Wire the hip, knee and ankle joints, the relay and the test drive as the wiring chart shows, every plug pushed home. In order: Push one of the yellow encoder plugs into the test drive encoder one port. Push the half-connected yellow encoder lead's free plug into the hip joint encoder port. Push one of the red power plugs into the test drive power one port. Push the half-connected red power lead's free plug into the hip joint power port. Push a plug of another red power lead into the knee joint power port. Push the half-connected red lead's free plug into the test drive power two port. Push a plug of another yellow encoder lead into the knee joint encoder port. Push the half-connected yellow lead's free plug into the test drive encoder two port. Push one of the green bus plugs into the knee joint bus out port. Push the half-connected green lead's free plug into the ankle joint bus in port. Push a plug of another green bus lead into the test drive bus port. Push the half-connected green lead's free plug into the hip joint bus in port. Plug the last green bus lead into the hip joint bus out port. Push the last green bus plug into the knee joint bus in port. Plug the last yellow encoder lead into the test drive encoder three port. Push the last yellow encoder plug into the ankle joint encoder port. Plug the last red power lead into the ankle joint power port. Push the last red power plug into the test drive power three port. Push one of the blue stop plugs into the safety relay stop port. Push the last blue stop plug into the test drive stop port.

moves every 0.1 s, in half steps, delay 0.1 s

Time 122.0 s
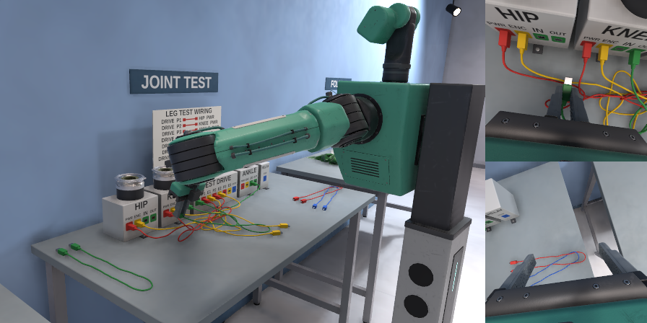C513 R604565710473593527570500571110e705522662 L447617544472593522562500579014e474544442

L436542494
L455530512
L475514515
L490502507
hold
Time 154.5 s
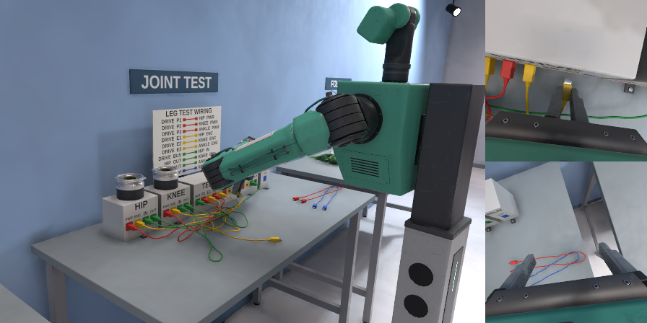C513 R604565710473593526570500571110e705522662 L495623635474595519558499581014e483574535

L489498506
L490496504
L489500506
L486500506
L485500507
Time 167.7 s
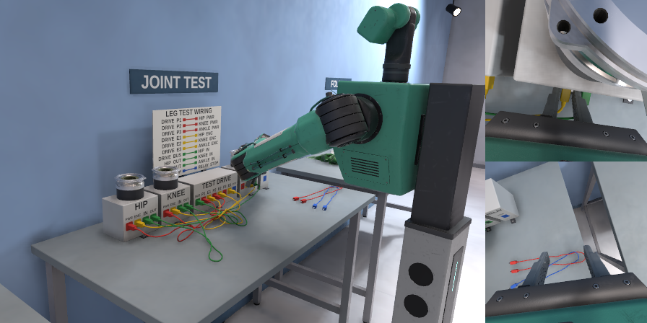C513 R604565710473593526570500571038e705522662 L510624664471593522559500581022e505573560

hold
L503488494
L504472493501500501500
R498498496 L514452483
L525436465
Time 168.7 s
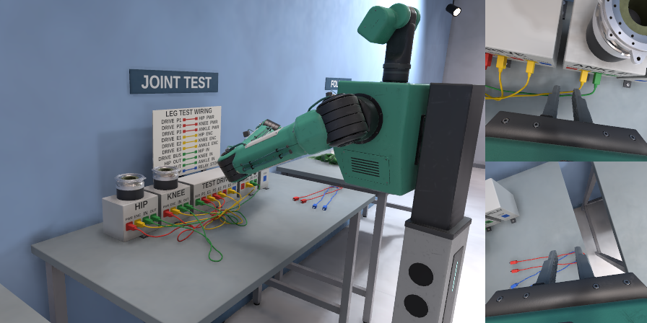C513 R604565710473593526570500571030e705522662 L509603644470593523559499581022e488571545

L448444398e442490422
L447444399e447486422
L445442398499498501500e440462418
L445444398e434438412
L445442398e436426405
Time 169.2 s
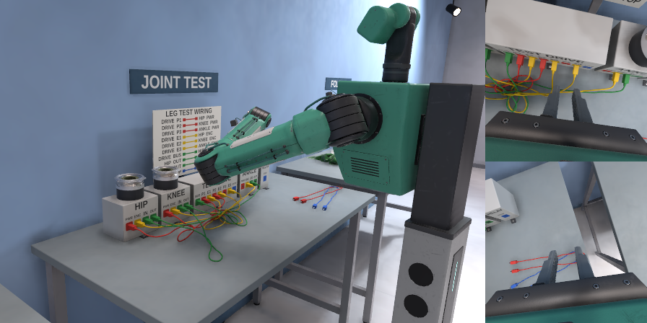C513 R604565710473593526570500571030e705522662 L497591621470593523559499581022e476568527

L447444397e450440402
L447444397e457434395
L447444397e466438393
L445442398e478450393
L450446402
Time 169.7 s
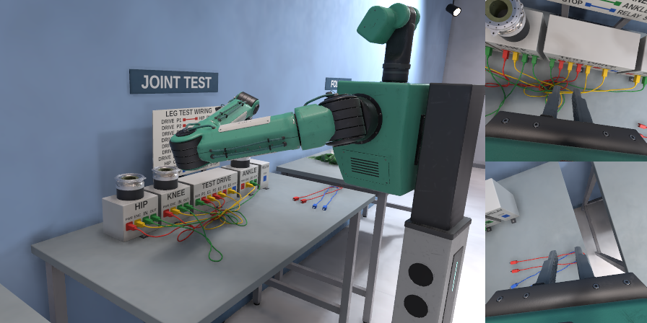C513 R604565710473593526570500571030e705522662 L482575592469592522559500581022e462548494

L454452412
L464462430
L475474451
L487484473
L494492489
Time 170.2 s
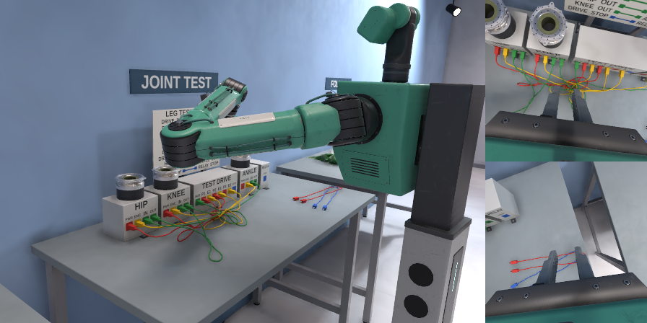C513 R604565710473593526570500571030e705522662 L473565575470593522559500581022e462543478

R501498499
hold
hold
hold
R496498493497500503500
R487500488494502506500
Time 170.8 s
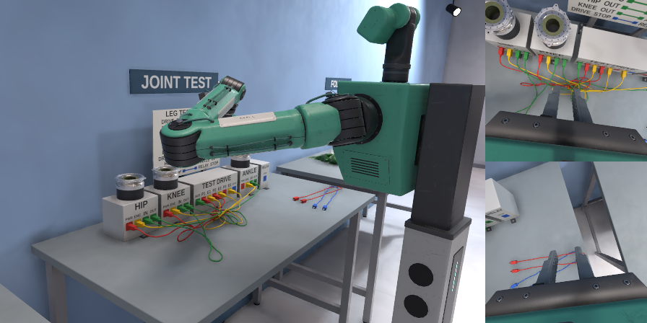C513 R604565709472593525570501571030e705522662 L472565574469593522559500581022e462543477

R478502479490504510500
R468504472486504514500
R460504464481504517500
R452502457474508522500
R445500450469510526500
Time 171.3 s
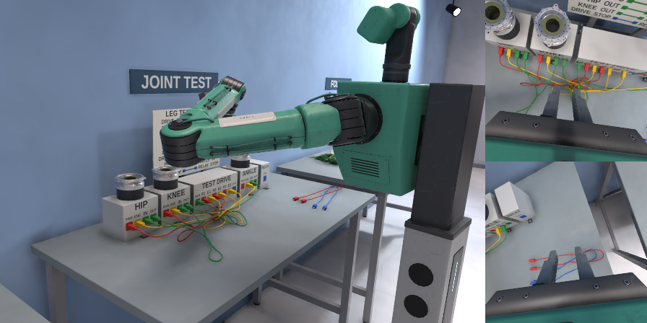C513 R596566703463592515571518568030e704522663 L472565574469593522559500581022e462543477

R439496448465512528500
R434492442458516529500
R431484439453520532500e482494510
R428478439447524532500e480494512
R425470442441528532500e480496512
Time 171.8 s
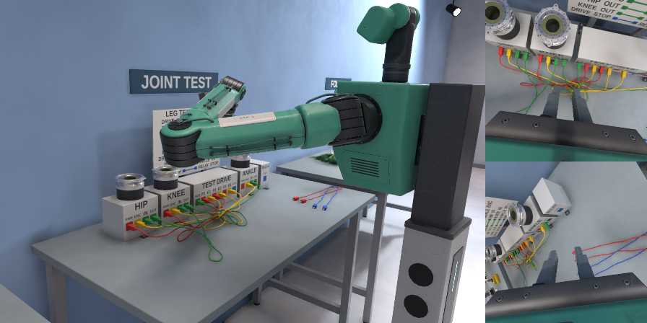C513 R577564688438578488569561538030e699521666 L472565574469593522559500581022e462543477

R424466447436530533500e475500515
R425458456431534531500e476500513
R429454468424540527500e476498513
R432454479419544525500
R436458494416546522500
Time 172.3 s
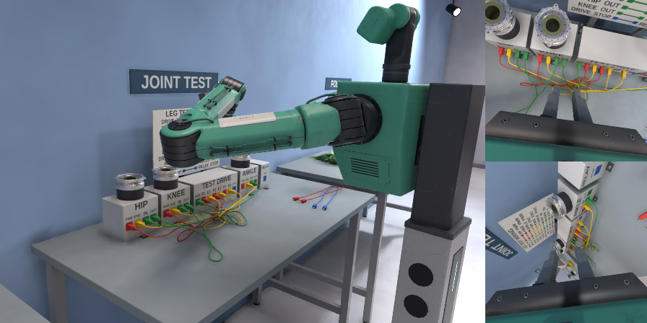C513 R560555678417548472555580476030e695521668 L472565574469593522559500581022e462543477

R439464508411548518500e472508515
R444474524408550512500e472502515
R450488535407552508500e469504515
R456504541404554505500e466510515
R463520545402554501500e464510515
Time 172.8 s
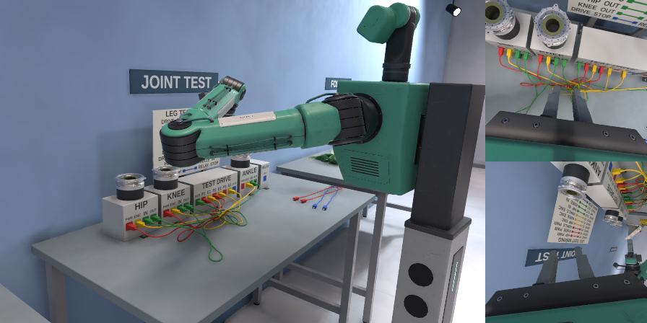C513 R544548683403520487520533408030e688522672 L472565574470593522559500581022e462543477

R471540545402554495500
R480558539405554492500
R487572531406554488500e462512514
R495586520408554484500e464510512
R503596506409552479500e461510512
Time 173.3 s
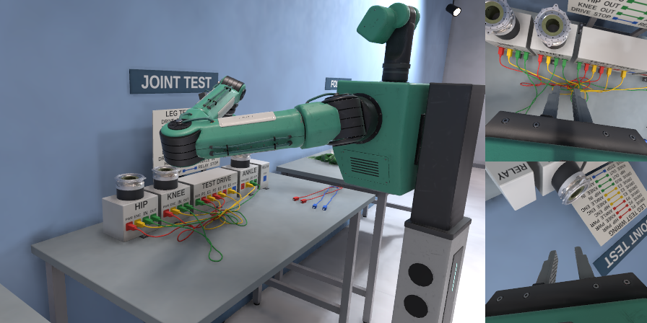C513 R538562694405528515472450418030e680525675 L472565574469593522559500581022e462543477

R510604490413550478500e463510509
R518604478417548474500e466512512
R525604463423546471500e468510511
R531598450427542469500e466506509
R535588440433540466500e468508508
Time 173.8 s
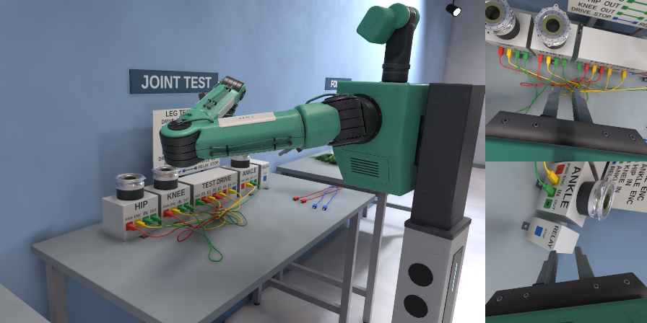C513 R541590689425563518435425492030e672528677 L472565574469593522559500581022e462543477

R538580434437538465500
R538568428444532466500
R538558428448528467500
R538546428454526467500
R537536433460522470500
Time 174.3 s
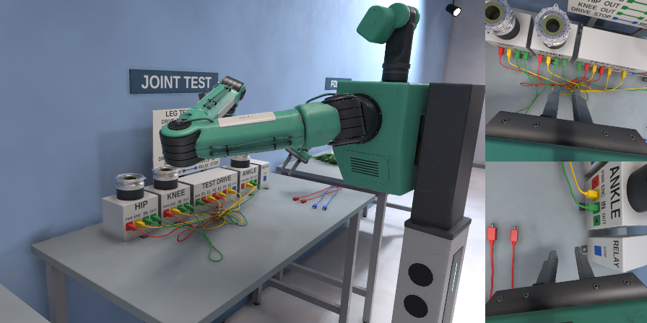C513 R551609672451587497423459548030e666530679 L472565574470593522559500581022e462543477

R534528438465518473500
R530520446470516477500
R524514451474512478500
R520508461481510482500
R515504473487506488500
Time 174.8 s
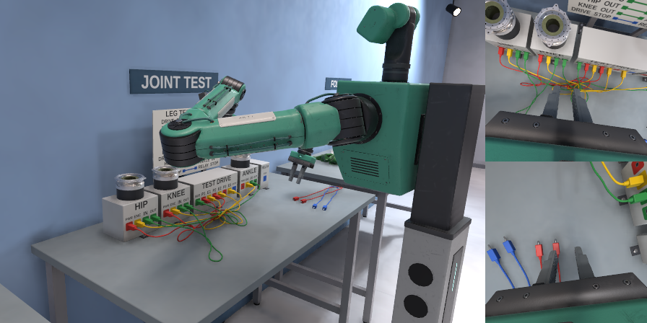C513 R559616657471593476426495567030e661533679 L472565574470593522559500581022e462543477

R509502481491504492500
R505500491
hold
hold
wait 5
R503510497499500501500
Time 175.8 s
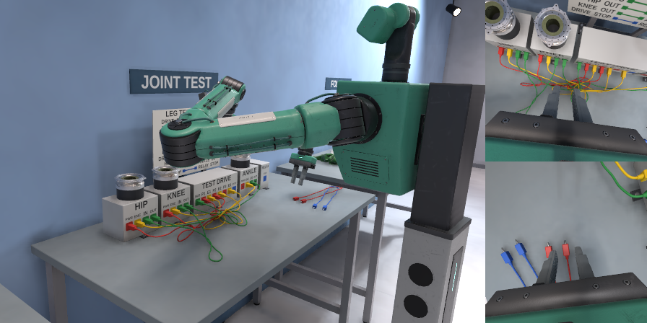C513 R560616655474593473428500569030e661533679 L472565574470593522559500581022e462543477

R503524497499502501500e492508500
R503540494499504501500e489514500
R501548493499504501500e486520500
R504554493e486524500
R504552496499502501500
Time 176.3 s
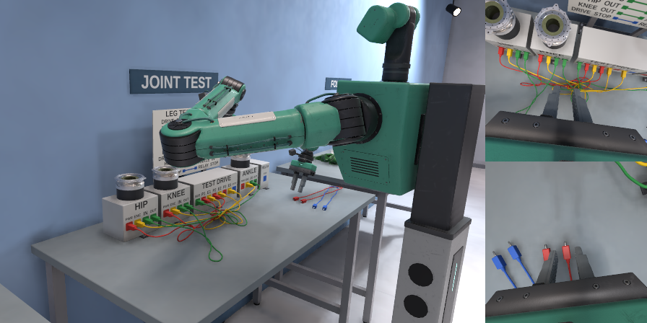C513 R561627654473592472429500571030e659537679 L472565574470593522559500581022e462543477

R503540497
R501526499
R500512497
R500502497
hold
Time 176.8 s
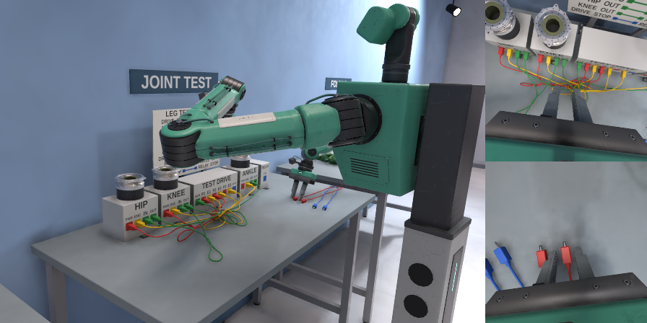C513 R561634654472592472430500571030e658540679 L472565574469593522559500581022e462543477

hold
R501498499500500500470
hold
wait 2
R501496499
R501480499
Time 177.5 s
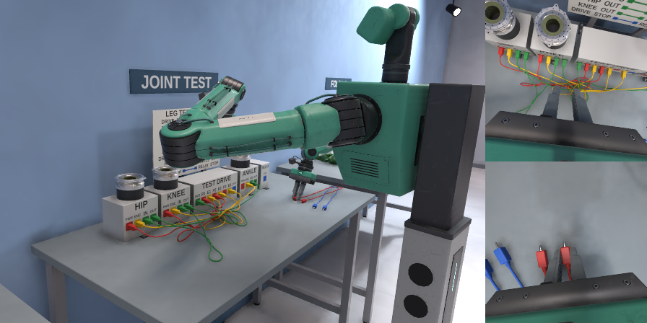C513 R561634654472592472430500571014e658540679 L472565574470593522559500581022e462543477

R499460499500502500500
R491434497500508500500
R480418495501520499500e500466503
R454430487501546499500e473468505
R427456480501570499500e444480507
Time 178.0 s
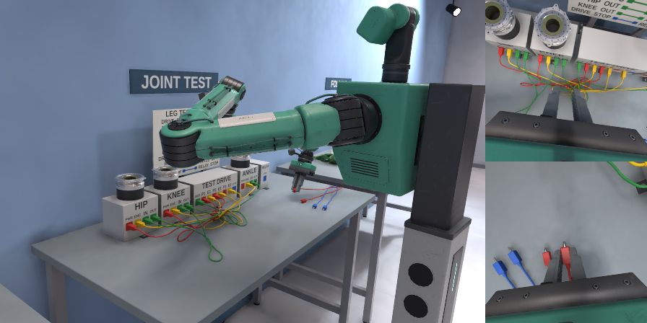C513 R559621653471592474435500576014e660536679 L472565574470593522559500581022e462543477

R416480478500580500500e432512504
R415492479500584500500e418532499
R416498478501586501500e408538495
R416498478501588501500e392536488
R415500479500588500500e382530481
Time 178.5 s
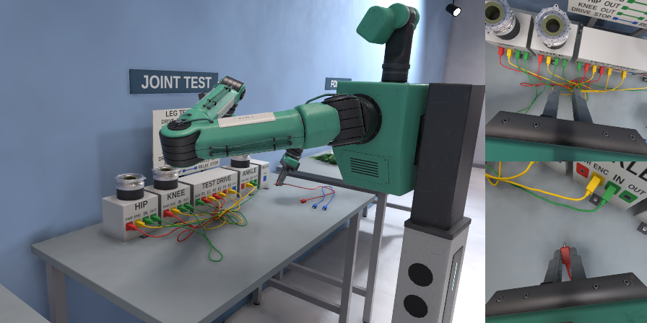C513 R538616648462593499499501600014e641538680 L472565574470593522559500581022e462543477

R415506485500584500500
R424524499503564500500
R434540514501538501500
R451538522500518500500
R469524523
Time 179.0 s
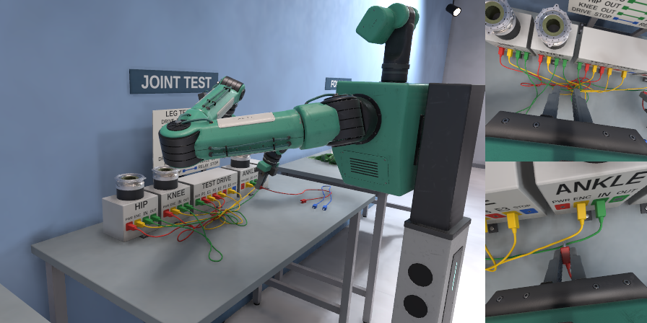C513 R515622648470593522558500581014e613548672 L471565574470593522559500581022e462543477

R486508514
R496502504
hold
hold
hold
hold
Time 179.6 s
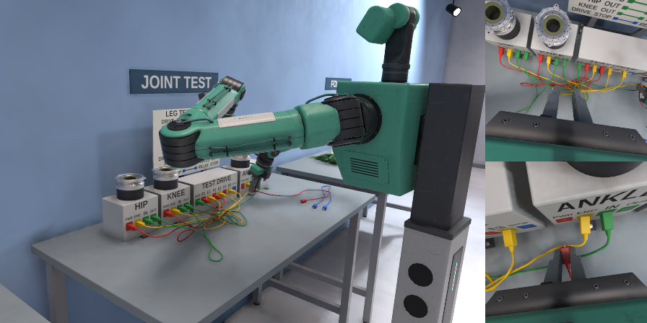C513 R512624650470593522559500581014e611549671 L472565574470593522559500581022e462543477

hold
R503498503
hold
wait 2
R495494511500500503500e497494500
R485490522502502504500e493492499
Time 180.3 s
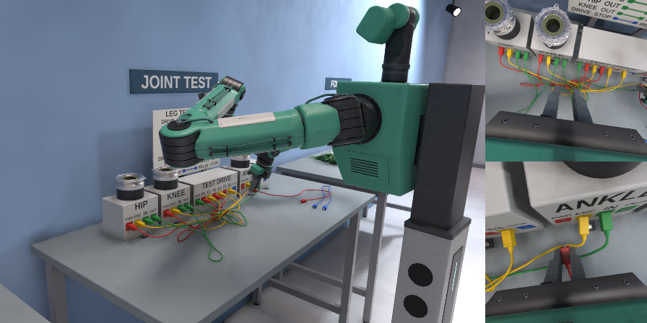C513 R512624650470593522559500581014e611549671 L472565574470593522559500581022e462543477

R481492526
R478496523
R479498522
R481498517
R485498516
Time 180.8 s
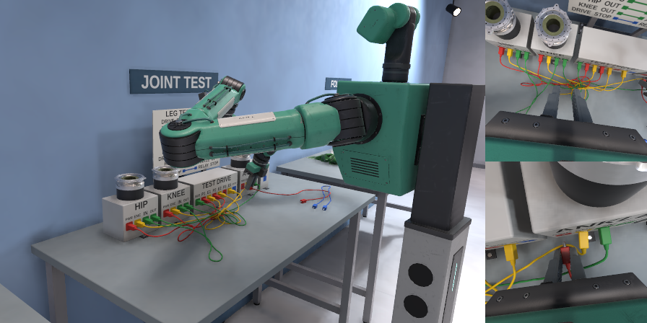C513 R507623655469593522560501580014e608548670 L472565574470593522559500581022e462543477

R486498514
R488498513
R488500510500498503500
R489500509
R489500509
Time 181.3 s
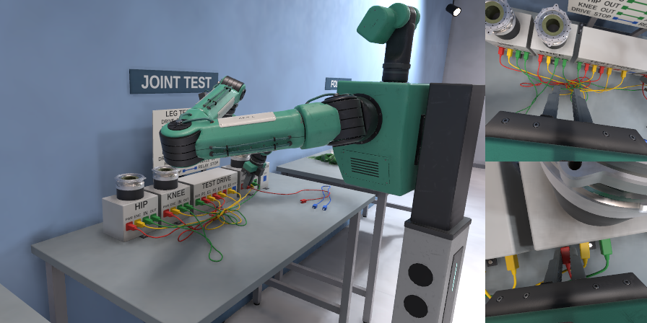C513 R505623657469592522560501580014e607548670 L472565574470593522559500581022e462543477

R490500507
hold
R494500506
R497500503
R499500501
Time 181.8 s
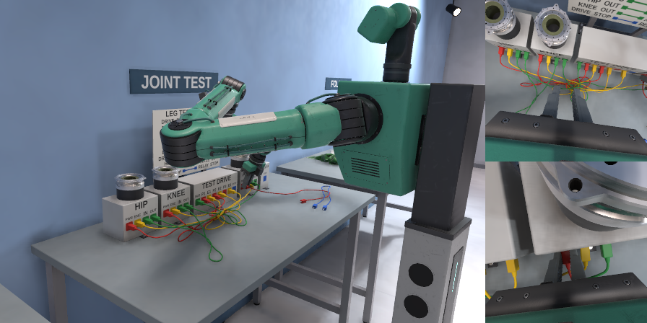C513 R504623658469593522560501580014e607548669 L472565574469593522559500581022e462543477

R500500500
R501498499
hold
hold
hold
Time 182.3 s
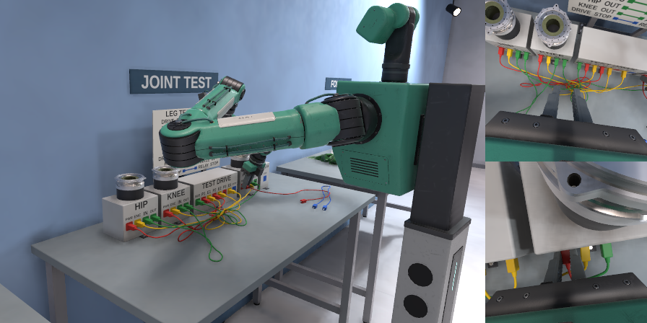C513 R504623658469592522560501580014e607548670 L471565574470593522559500581022e462543477

R500498500500500500515 L488498483
R501496499500500500508 L471498467
R507482496 L451498447
R514464491e509478508 L442500436
R534448482501496501500e523466516 L449498443
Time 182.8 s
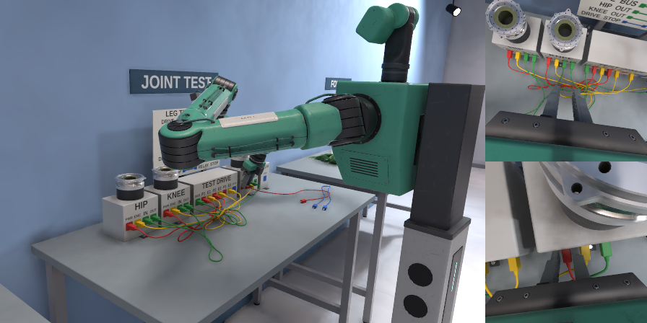C513 R505621657469592522560501580022e608548670 L464565566470593522559500581022e464542469

R556444473500486500500 L464496460
R581464475500462500500 L484498482
R601490484499440499500
R613508486499428499500
R613512486499424499500e616484520 L503496500
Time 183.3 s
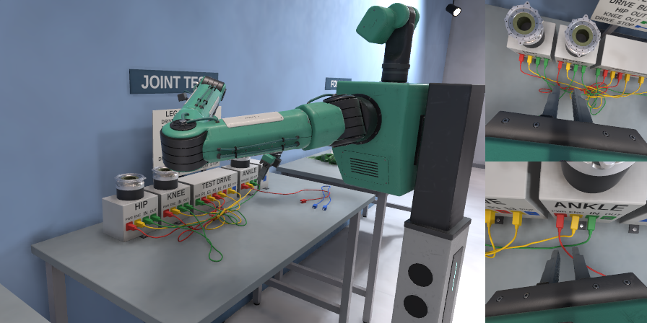C513 R526613652462592509526501597022e631540678 L457565559470593522559500581022e467540457

R613512486499422499500e611484512
R613510486500422500500e606482505
R616512486500422500500
R613512486499424499500
R604518489500430497500
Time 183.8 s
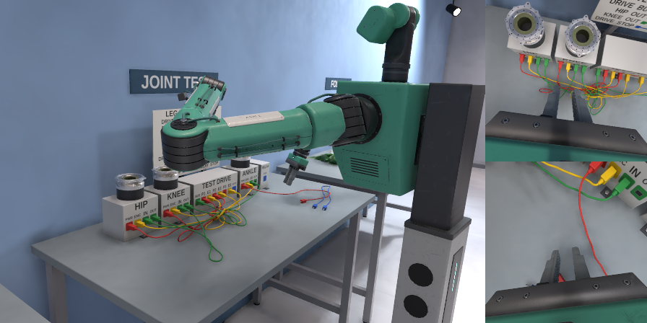C513 R555616648465592484458500591022e659536679 L457565559470593522559500581022e467540457

R589524491501440499500
R559532493500460500500
R530532495499482499500
R510520498499494499500
hold
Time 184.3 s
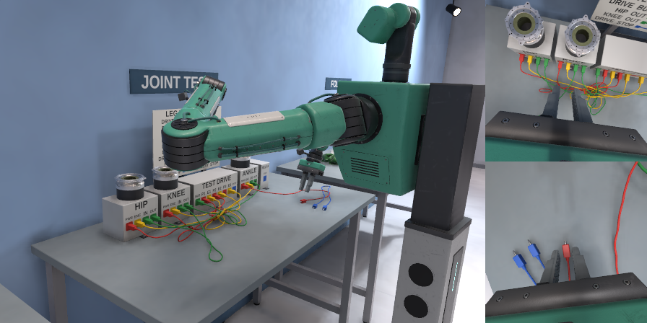C513 R568623647472593474432500573022e668538678 L457565559470593522559500581022e467540457

hold
hold
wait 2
R500498497
hold
hold
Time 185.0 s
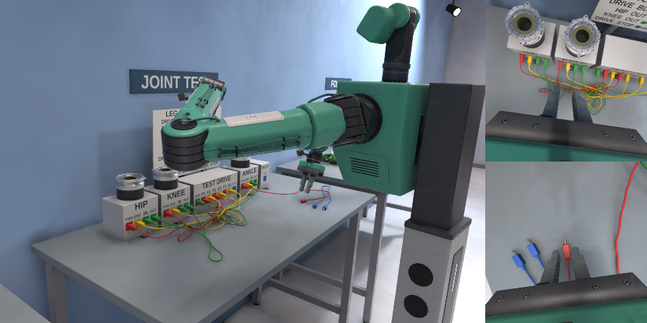C513 R568623647472593474432500573022e668538678 L457565559470593522559500581022e467540457

hold
R500510497500502500507
R501524496499504501500
R501538496500506503500
R501544496500506503500e486516500
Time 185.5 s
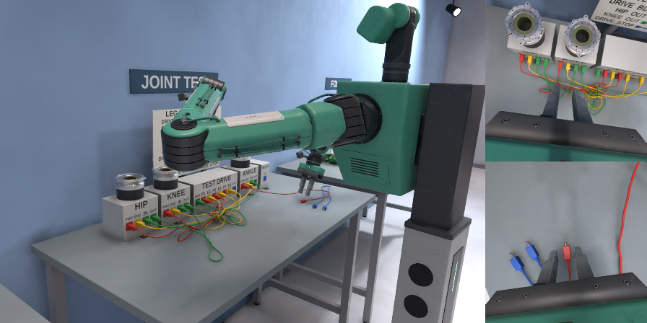C513 R568626646471592474434500575029e667539678 L457565559470593522559500581022e467540457

R501538496
R501528499
R501514499
hold
hold
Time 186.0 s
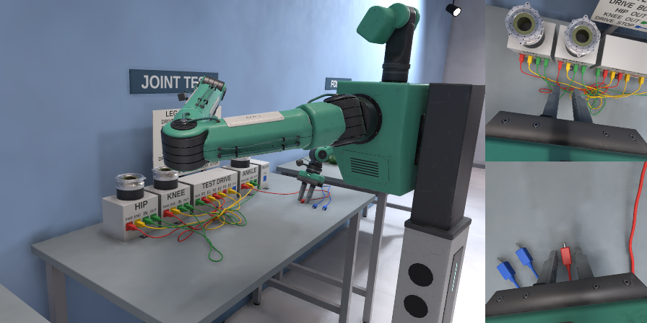C513 R568634646470592475435500576029e665542678 L457565559470593522559500581022e467540457

R501498499500500500471
hold
hold
hold
R503496500
R501480499
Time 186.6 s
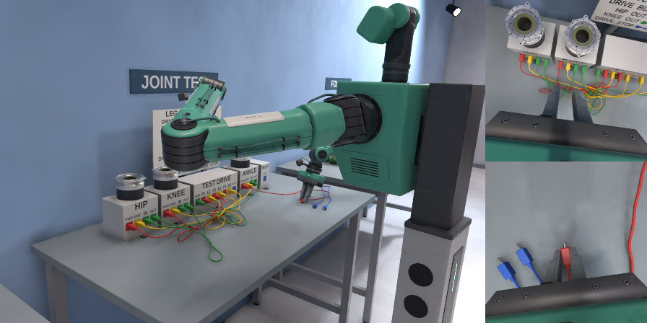C513 R568633646470592475435500576014e665542678 L457565559470593522559500581022e467540457

R499458499
R486428495500508500500
R469412487500518500500
R434430473500536500500e448480511
R402460461501554499500e401498514
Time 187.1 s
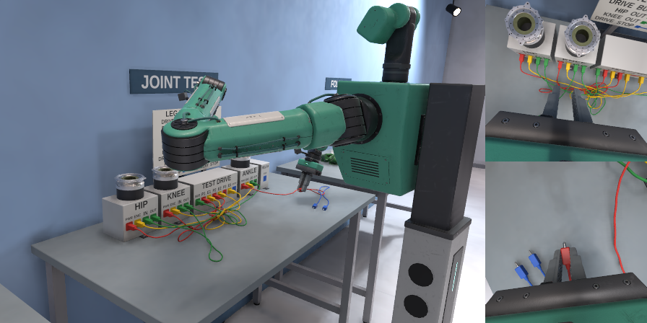C513 R561617643467592479447500584014e663537679 L457565559469593522559500581022e467540457

R384484456501564499500e377514510
R382494456500566500500e366524499
R384496453501566501500e361528489
R387498453501568501500e357534476
R389498454500568500500e355534464
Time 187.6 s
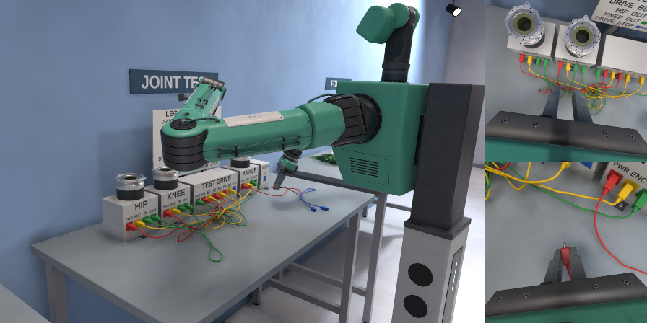C513 R530616632462593501502500600014e628543677 L457565559470593522559500581022e467540457

R387498456500566500500e357530452
R389500457500564500500e357528438
R393504461500562500500
R403522482500548500500
R420540506500530500500
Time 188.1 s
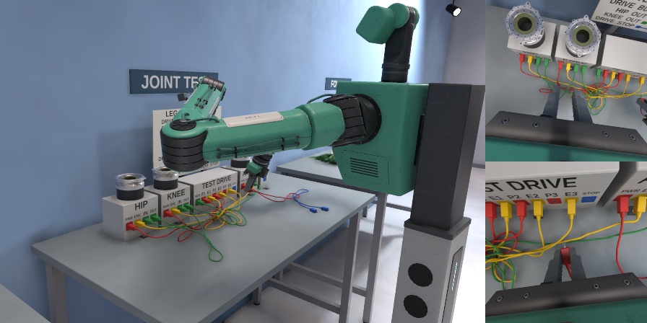C513 R501617622469593520554500584014e593550662 L457565559470593522559500581022e467540457

R447538521500514500500
R467524523
R485510516
R496502507
hold
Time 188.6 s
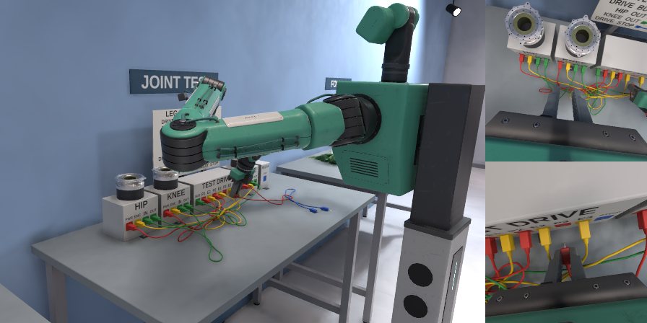C513 R492624626471593522559500581014e588554656 L457565559470593522559500581022e467540457

hold
hold
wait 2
R504498501
hold
hold
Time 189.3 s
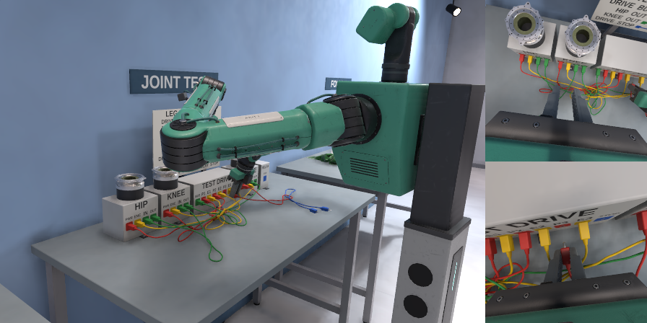C513 R492624626471593522559500581014e588554657 L457565559470593522559500581022e467540457

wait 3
R496496507502500504500
R489494514503502506500e496494499
R483494517
R483496515
R486498512
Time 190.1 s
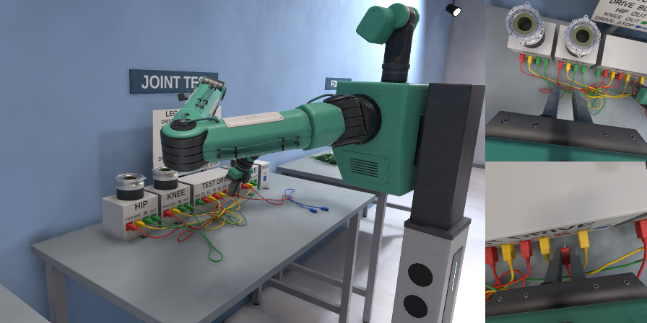C513 R489623629469592523560500580014e587553656 L457565559470593522559500581022e467540457

R489498512
R492498509
R493498507
R493498507
R490498510
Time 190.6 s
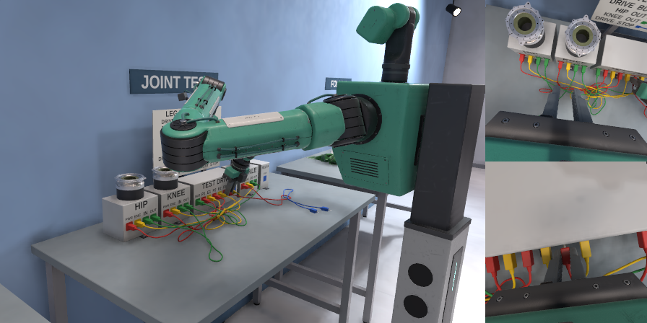C513 R486623631469592523560500580014e586553655 L457565559470593522559500581022e467540457

R489498512
R489498512500500503500
R492498509
hold
R496498507
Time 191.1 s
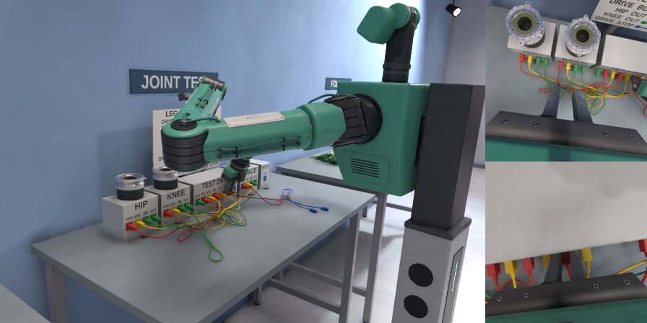C513 R485623632469593522560500580014e585553654 L457565559469593522559500581022e467540457

R499498504
R500498503
R501498501
R503498500
hold
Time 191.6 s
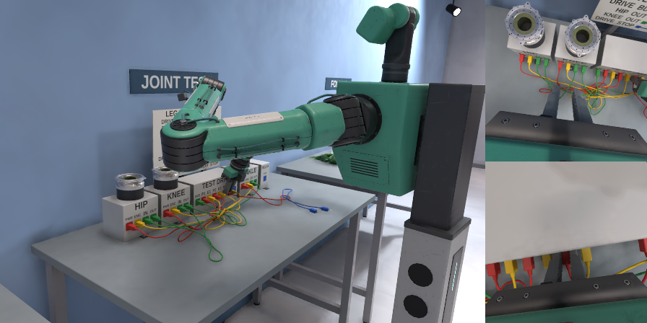C513 R485623632469592523560500580014e585553655 L457565559470593522559500581022e467540457

hold
R503498500500500500514
R503498500500500500508
hold
R503498500
R504490498
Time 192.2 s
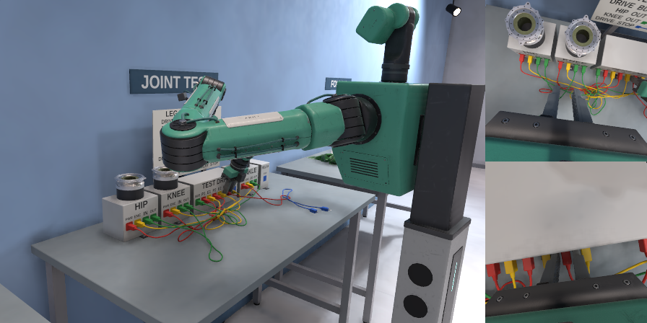C513 R485623632469592523560500580022e585553655 L457565559470593522559500581022e467540457

R510474496
R522454488500496500500e510474515
R542440476500492500500e522464526
R562448476500472500500e546470541
R579474478500442500500e573482553
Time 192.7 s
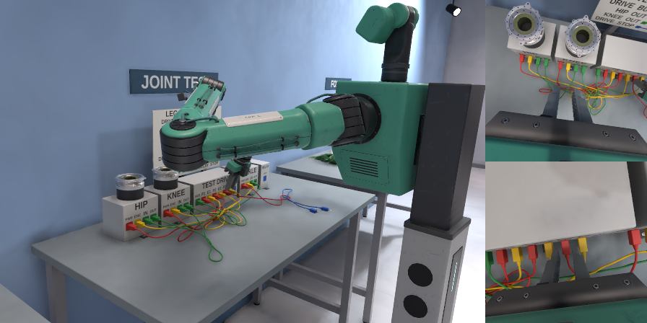C513 R489615630468592522557500582022e588548658 L457565559470593522559500581022e467540457

R587494487500422500500e586486555
R589504491500414500500e590484550
R589506491499410499500e593488545
R590506489499410499500e586492535
R590504489499412499500e578490528
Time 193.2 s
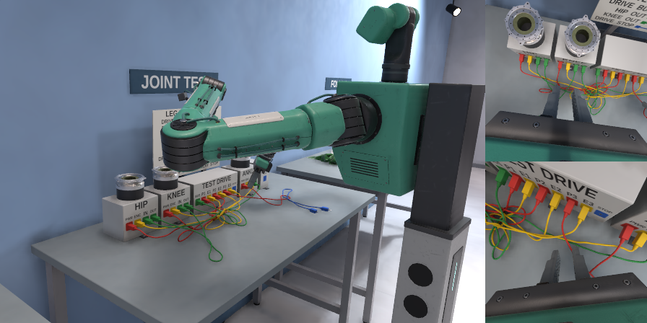C513 R513612625461592495487500599022e615543674 L457565559470593522559500581022e467540457

R593506492500412500500e573490522
R595506494500410500500e565488518
R595504494499410499500e557494513
R597504494499410499500
R597506494499410499500
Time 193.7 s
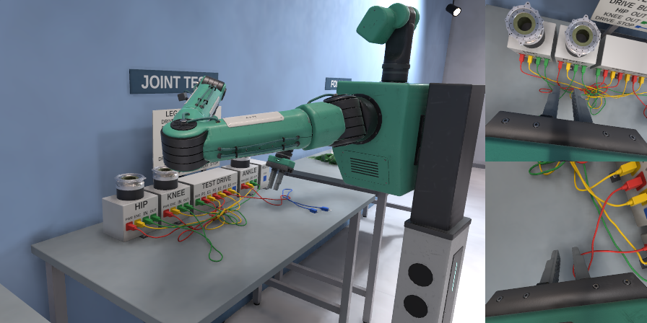C513 R534614623474592472425499566022e629541678 L457565559470593522559500581022e467540457

R598506496500412500500
R596506498500412500500e527494504 L503498500
R598506499501410499500
R598504499501410499500
R599504501500412497500
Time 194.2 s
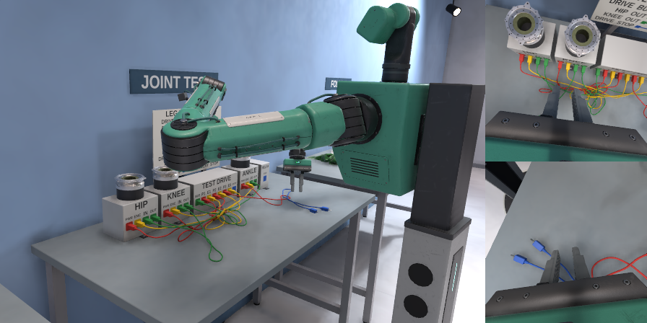C513 R559615623502593463400499492022e639540679 L457565559470593522559500581022e467540457

R599506503499412499500e516492501
R592510505500416500500
R581516505500424500500
R560522504501442499500
R534528502501468499500
